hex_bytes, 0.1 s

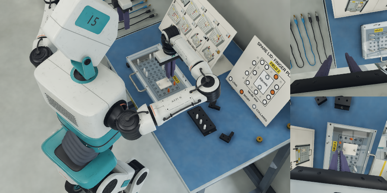R 64 1344 1072, 0 100 0, -88 0 -47, 8. L -151 1274 1347, 0 100 0, 46 0 -89, 56. Base. Camera 1402, -3 82 58, 100 4 0

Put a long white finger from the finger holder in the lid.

800800800800800800D2E80080080080080080090F800800800
